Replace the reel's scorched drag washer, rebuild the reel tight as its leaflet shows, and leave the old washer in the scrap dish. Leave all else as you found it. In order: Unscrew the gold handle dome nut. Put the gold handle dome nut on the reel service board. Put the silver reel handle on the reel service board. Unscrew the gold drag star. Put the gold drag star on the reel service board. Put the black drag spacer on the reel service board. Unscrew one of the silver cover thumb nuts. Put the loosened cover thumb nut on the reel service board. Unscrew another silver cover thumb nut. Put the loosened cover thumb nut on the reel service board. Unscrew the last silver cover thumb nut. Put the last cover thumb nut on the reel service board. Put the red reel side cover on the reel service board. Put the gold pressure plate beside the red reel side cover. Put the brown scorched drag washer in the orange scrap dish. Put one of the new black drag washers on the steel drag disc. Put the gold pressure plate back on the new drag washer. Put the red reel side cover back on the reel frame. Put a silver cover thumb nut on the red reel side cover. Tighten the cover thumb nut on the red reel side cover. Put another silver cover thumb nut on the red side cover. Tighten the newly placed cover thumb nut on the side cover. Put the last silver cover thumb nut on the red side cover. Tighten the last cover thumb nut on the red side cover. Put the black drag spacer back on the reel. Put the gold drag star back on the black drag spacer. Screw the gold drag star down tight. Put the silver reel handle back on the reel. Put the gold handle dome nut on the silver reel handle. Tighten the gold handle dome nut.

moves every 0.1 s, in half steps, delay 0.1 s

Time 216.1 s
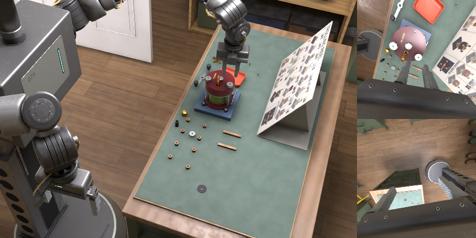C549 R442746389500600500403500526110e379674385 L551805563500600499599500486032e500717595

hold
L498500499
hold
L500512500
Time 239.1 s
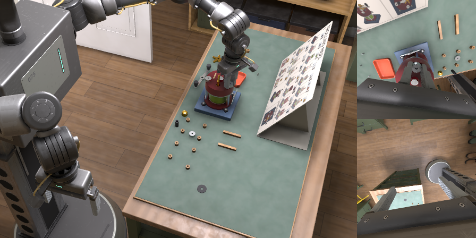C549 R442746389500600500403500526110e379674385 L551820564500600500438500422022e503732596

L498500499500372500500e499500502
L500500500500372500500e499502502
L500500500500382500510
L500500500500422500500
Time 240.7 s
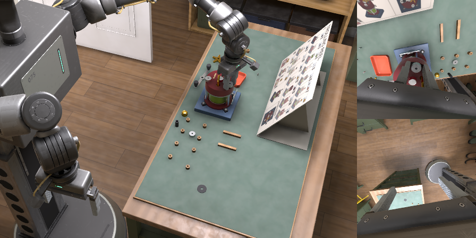C549 R442746389500600500403500526110e379674385 L551820564500600500423500436032e503728595

L500500500500620500500e500500500
L500500500500618500500
L500500500500618500500e500502500
L500500500500618500500
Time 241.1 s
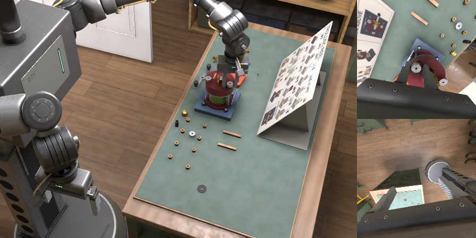C549 R442746389500600500403500526110e379674385 L551820564500600500401500513032e503728595

L500500500500618500500e499502502
L500498500500620500500e499506506
L500500500500620500500
L499500502500618500500e499498502
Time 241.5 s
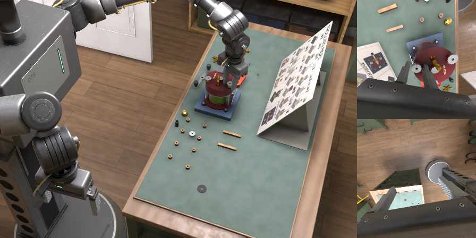C549 R442745389500600500404500526110e379674385 L551820564500600500441500581032e503728595

L500500500500620500500
L500500500500618500500e498500504
L500500500500620500500
L500500500500618500500e499506506
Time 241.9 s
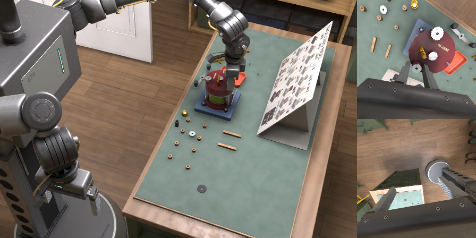C549 R442746389500600500403500526110e379674385 L551820564500600500519500598032e503727594

L500498500500618500500
L500500500500618500500e498500504
L500500500500618500500e499502502
L498500499500612500481
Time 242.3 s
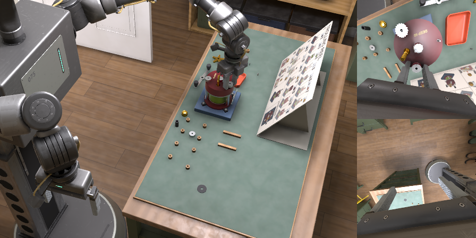C549 R442746389500600500403500526110e379674385 L551820564500600500590500544032e503728595

L499500502500574500500
L500498500500532500500
L500500500
hold
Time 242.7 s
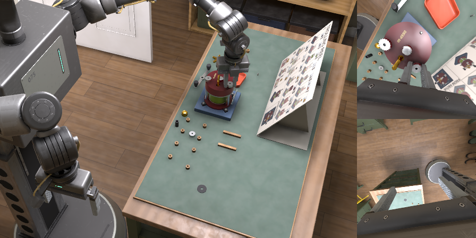C549 R442746389500600500403500526110e379674385 L551820564500600500599500512022e503727595

hold
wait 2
L498498499500454500500
L498496499500408500500
L498494499500382500500
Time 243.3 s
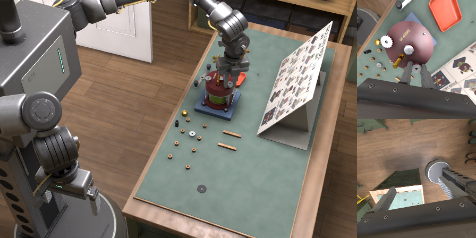C549 R442746389500600500403500526110e379674385 L551820564500600500592500540022e503729595

L498494499498382499500
L500494500498382499500
L500494500500380500500e500508504
L500494500500380500500e500500500
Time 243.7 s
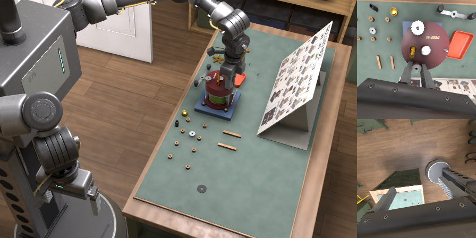C549 R442746389500600500404500526110e379674385 L551820564500600500533500594022e503732597

L500494500500380500500e500490496
L500494500500380500500
L500494500500380500500e499498502
L500494500500382500500e499498502
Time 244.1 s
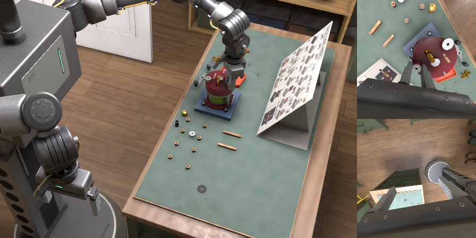C549 R442746389500600500403500526110e379674385 L551820564500600500453500588022e503732596

L500494500500382500500e499492497
L500494500500382500500
L500494500500380500500e498498504
L499494502500380500500e499496502
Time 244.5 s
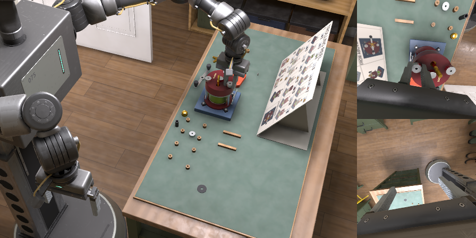C549 R442746389500600500403500526110e379675386 L551820564500600500407500536022e503732596

L499494502500382500500e499494502
L499494502500382500500e500498500
L499494502500380500500e499496502
L499494502500380500500e499498502
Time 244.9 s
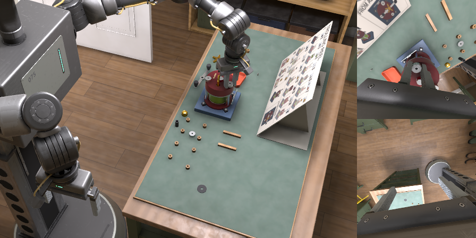C549 R442746389500600500404500526110e379674385 L551820564500600500415500448022e503732597

L497494501500380500500e501496498
L497494501500382500500e501500498
L498498499500382500500e500494496
L500502500500382500500
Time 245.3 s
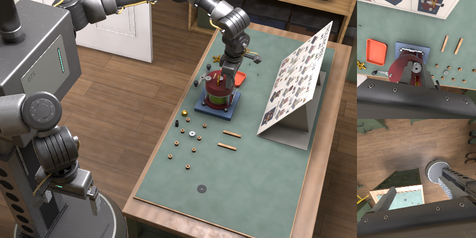C549 R442746389500600500403500526110e379674385 L551819564500600500470500405022e503732597

L500500500500388500500
L499502502499426502500
L497500501499470502500
L497500501500494500500
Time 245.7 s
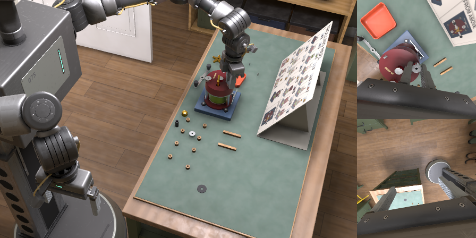C549 R442746389500600500403500526110e379675386 L551819564500600500532500405022e503733597

hold
hold
hold
L500480500
L497464496500504500500e497468496
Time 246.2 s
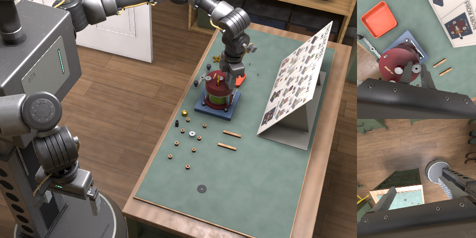C549 R442746389500600500403500526110e379675386 L551819564500600500533500406022e503733597

L486462482500520500500e496458494
L471474464500542500500e497464492
L452496439502568501500e500480487
L438516417500588500500e504490478
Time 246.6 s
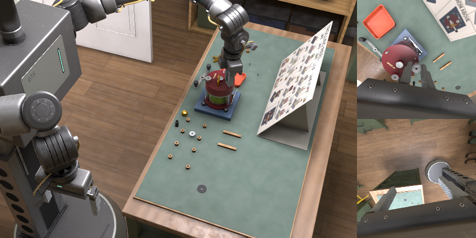C549 R442746389500600500404500526110e379674385 L549813561500600500520500402022e502727597

L430532406500600500500
L429540404499604502500
L428546405499604502500
L428550405499604502500
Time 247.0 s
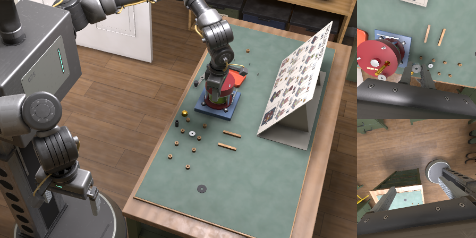C549 R442746389500600500403500526110e379674385 L534819541500600500448500415022e504727587

L429554408500606500500
L433558410500604500500
L433564412500604500500
L437570414497604501500e505532411
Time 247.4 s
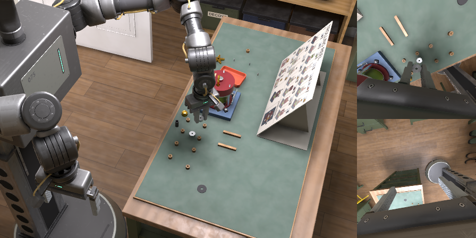C549 R442746389500600500403500526110e379674385 L522829525500600501407500462022e507731576

L443574424498602499500
L451578436500594500500
L465574457500574500500
L483564476498552499500
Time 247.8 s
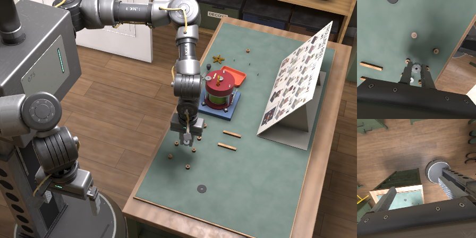C549 R442746389500600500403500526110e379674385 L510844509500600500405500531022e507739559

L495542493498528499500
L498524499
L501510503
L499504502500498500510
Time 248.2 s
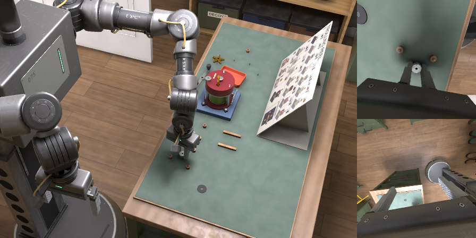C549 R442746389500600500403500526110e379674385 L508853506500600500415500553022e506745554

hold
hold
hold
hold
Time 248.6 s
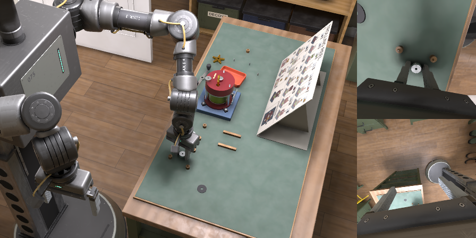C549 R442746389500600500403500526110e379674385 L508854506500600500415500553032e506746554

hold
hold
L500476500
L501452503500506500500e501456507
L506426514500538500500
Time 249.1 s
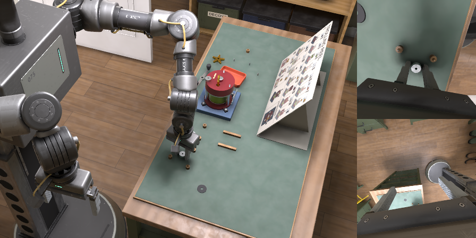C549 R442746389500600500403500526110e379674385 L508853506500600500415500553032e507745554

L511412532500574500500e500424542
L520408556500600500500e498428568
L525414577500610500500e496440587
L533422589500616500500e492446596
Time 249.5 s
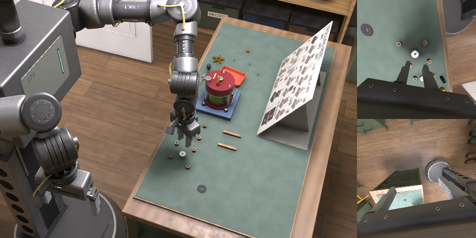C549 R442746389500600500403500526110e379675385 L510837512500600500444500583032e506731562

L533428593502618501500e487454600
L534434596502618501500e482460598
L534436596500618500500e478474600
L534442599500618500500e474476596
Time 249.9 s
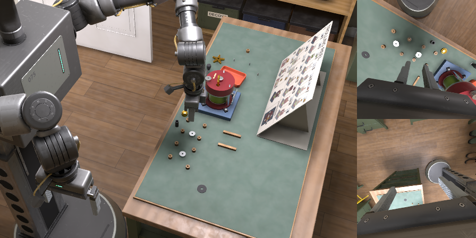C549 R442746389500600500403500526110e379674385 L517820533500600500531500595032e503720587

L535444601500618500500
L538448605500618500500
L538452605501614498500
L537462602503598499500e469494569
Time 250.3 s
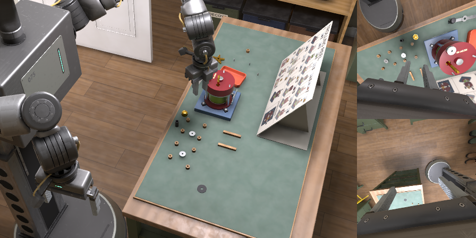C549 R442746389500600500403500526110e379674385 L525809553500600499590500544032e496714604

L533474593502572501500e475504557
L525492572502542501500e483508540
L518506546e490504522
L507510521
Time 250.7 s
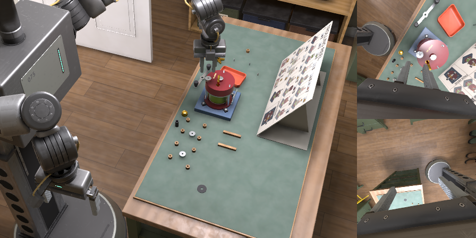C549 R442745389500600500403500526110e379674385 L530805569500600500600500503032e492715613

hold
hold
hold
hold
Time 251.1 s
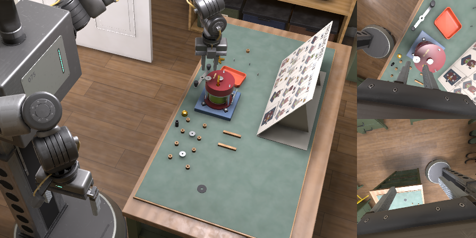C549 R442746389500600500403500526110e379674385 L531806572500600500600500502032e492715614

L500520500
L501542498e510532503
L501560498e513548504
L502562501
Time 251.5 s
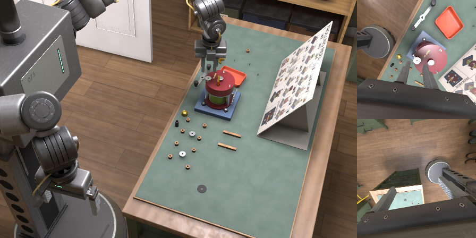C549 R442745389500600500403500526110e379674385 L531810571500600500600500502032e493718613

L501552503
L500534500
L498516499
hold
